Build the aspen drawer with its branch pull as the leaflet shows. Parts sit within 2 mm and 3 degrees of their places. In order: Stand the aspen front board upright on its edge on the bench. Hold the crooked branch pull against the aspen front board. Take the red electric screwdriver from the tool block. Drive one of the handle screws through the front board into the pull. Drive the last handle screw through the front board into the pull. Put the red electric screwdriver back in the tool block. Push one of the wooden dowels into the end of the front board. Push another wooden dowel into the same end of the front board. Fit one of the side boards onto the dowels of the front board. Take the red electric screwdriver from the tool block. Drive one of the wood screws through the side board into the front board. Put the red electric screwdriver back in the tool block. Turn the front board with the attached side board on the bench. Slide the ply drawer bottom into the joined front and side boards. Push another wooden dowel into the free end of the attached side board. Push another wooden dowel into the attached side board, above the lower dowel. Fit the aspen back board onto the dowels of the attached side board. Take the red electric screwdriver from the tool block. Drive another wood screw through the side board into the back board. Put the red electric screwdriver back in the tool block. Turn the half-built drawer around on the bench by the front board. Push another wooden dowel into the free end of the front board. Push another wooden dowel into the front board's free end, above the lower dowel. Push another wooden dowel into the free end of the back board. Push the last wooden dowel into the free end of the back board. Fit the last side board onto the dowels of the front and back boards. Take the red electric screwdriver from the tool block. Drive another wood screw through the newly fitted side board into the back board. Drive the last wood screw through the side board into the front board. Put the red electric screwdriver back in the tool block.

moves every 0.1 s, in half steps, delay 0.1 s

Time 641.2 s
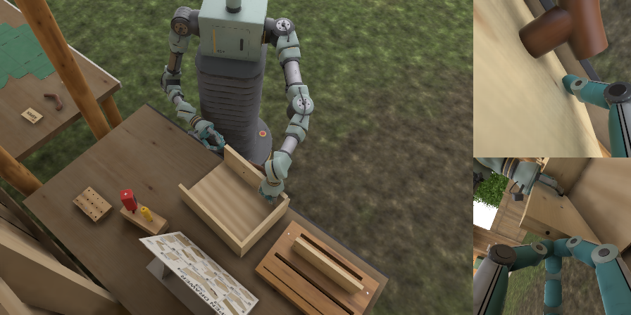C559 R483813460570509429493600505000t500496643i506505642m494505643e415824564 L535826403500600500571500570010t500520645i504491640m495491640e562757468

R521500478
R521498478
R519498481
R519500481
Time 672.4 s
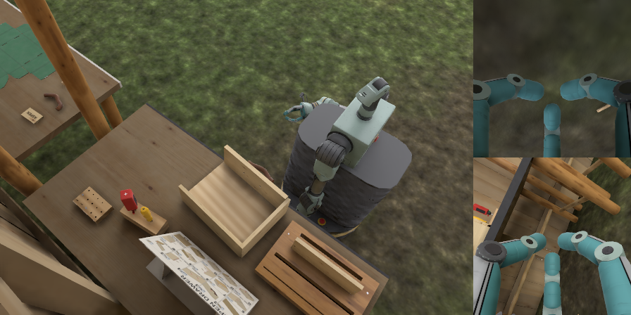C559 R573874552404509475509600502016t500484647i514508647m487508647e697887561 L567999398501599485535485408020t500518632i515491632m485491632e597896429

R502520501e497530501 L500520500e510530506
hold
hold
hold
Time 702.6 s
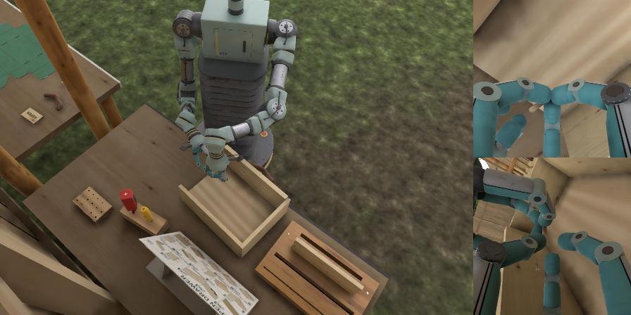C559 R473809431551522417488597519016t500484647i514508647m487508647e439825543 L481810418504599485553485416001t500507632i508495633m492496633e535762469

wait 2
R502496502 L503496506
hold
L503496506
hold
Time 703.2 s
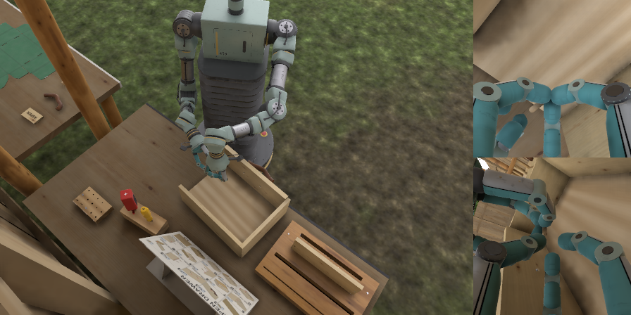C559 R473809430551522417488597519016t500484647i514508647m487508647e439825543 L481810418504599485553485417001t500507632i508495633m492496633e535762469

hold
R504494499500498500500
R505494495502496502500
R509490489504494503500
R512490484506492503500
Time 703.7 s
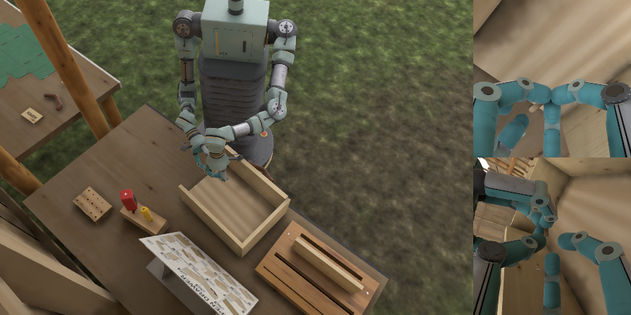C559 R474809430552523418488597519016t500484647i514508647m487508647e438825543 L481810419504599485553485417001t500507632i508495633m492496633e535762469

R514490482504494503500
R512492484
R510496487502498502500
R511498489
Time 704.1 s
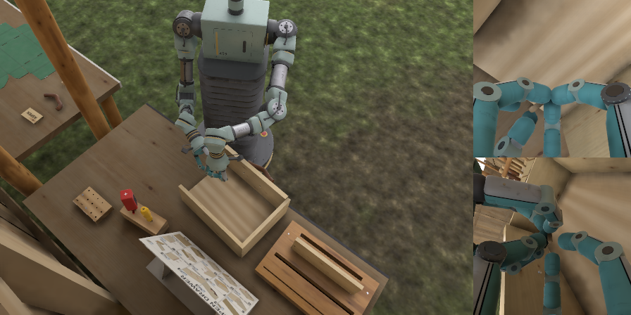C559 R476808427554526420486597521016t500484647i514508647m487508647e438823538 L481810418504599485553485417001t500507632i508495633m492496633e535762469

R511498489
R509500491
R507498493
R505498495
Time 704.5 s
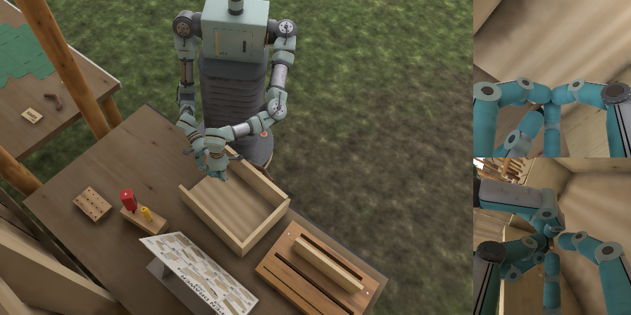C559 R477808425554526420485596522016t500484647i514508647m487508647e438823536 L481810419504599485553485417001t500507632i508495633m492496633e535762469

hold
hold
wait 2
R502498500t500505500i495497500m504497500
R502498498
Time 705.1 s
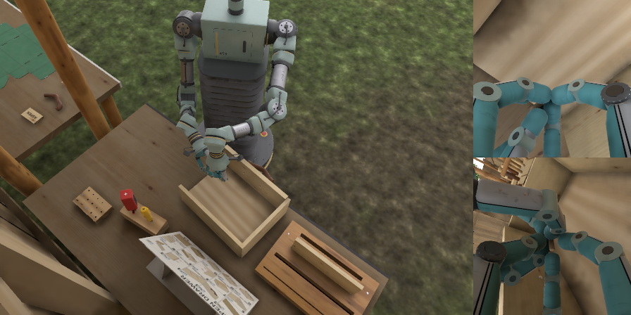C559 R477808425554526420485596522016t500484647i514508647m487508647e439822536 L481810419504599485553485417001t500507632i508495633m492496633e535762469

Rt500505500i495497500m505497500
Rt500505500i494497500m505497500
Rt500505500i495497500m505497500
Rt500501500i495497500m505497500
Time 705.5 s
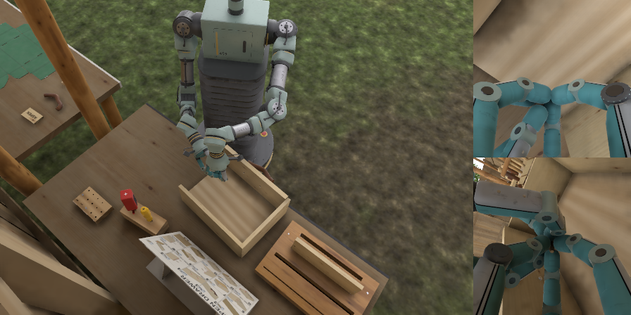C559 R478808424554526420485597522005t500489647i509505647m491505647e439822535 L481810418504599485553485417001t500507632i508495633m492496633e535762469

Rt500503498i495497497m504497497
Rt500506496i491495494m508495494
Rt500510494i488493491m512493491 Lt500499499i495501497m504501498
Lt500499500i498500499m501500499
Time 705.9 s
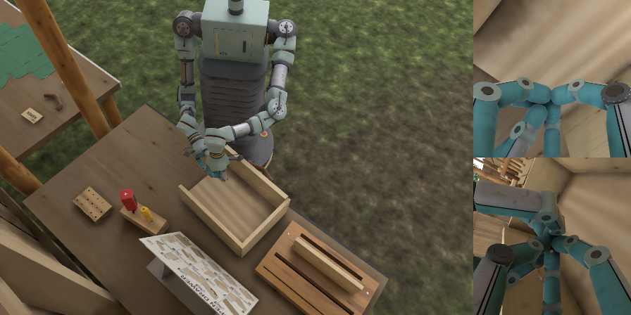C559 R478808424554526420485596522002t500490647i507504648m492504647e439822535 L481810419504599485553485417001t500507632i508495633m492496633e535762469

Rm511494493 Lt500501500i501500500m499500500
Rt500508496i490493493 Lt500503500i502499500m498499500
Rm510493493 Lt500504500i503498500m497498500
Lt500505500i504497500m496497500
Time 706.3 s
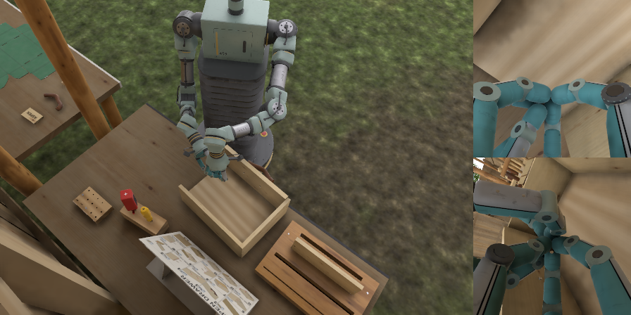C559 R478808424554526420485596522001t500491646i507504647m493504647e439822535 L481810419504599485553485417003t500508632i509495633m491495633e535762469

Lt500512500i510494500m489493500
Lm488493499
Li506496500m492495500
Li502499500m498498500
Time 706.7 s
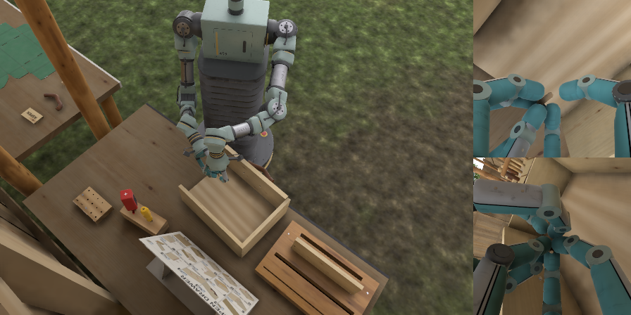C559 R478808424554526420485597522001t500491646i507504647m493504646e439822535 L481810419504599485553485417023t500519632i517490632m483490632e535762469

Lm501500500
hold
Lm501501500
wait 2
L502496502
L504494499
L506492497
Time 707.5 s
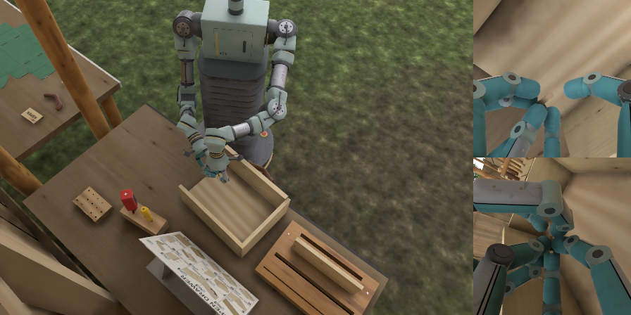C559 R478808424554526420485596522001t500491646i507504647m493504646e439822535 L481810418504599485553485417028t500522632i519489633m481489632e535762469

L507490495
L509486493
L511478489
L514464484
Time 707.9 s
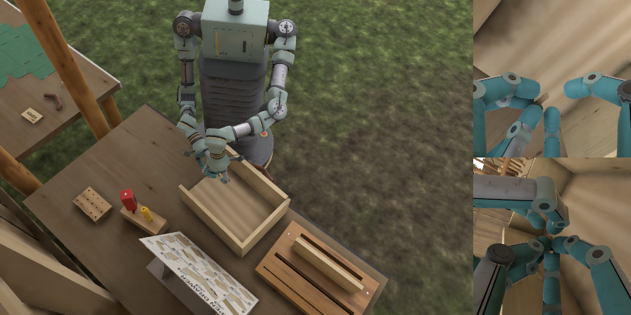C559 R478808424554526420485596522001t500491646i507504647m493504646e439822535 L482809417504599485553485417028t500522632i519489633m481489632e535761468

L518450480
L521438477
L523432475
L525428473
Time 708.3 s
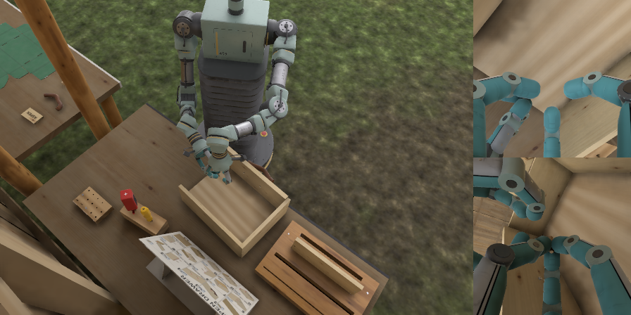C559 R478808424554526420485596522001t500491646i507504647m493504646e439822535 L485802414504599485553485417028t500522632i519489633m481489632e536757467

L525428473
L523426473
L523430475
L519440479
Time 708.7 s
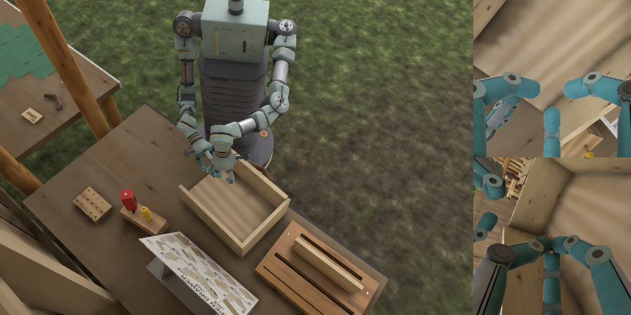C559 R478808424554526420485596522001t500491646i507504647m493504646e439822535 L488792409504599485553485417028t500522632i519489633m481489632e535750466

Ri490492493m510493494 L516452486
L511468492
hold
hold
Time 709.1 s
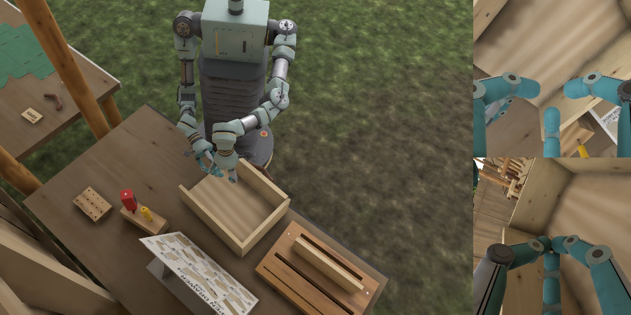C559 R478808424554526420485596522001t500491646i507503647m493504646e439822535 L490785406504599485553485416028t500522632i519489633m481489632e534744466

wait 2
Lt500501501m500500501
Lt500507506i506496506m494496506
Lt500525515i522487515m478487515
Lt500542515i537478515m463479515
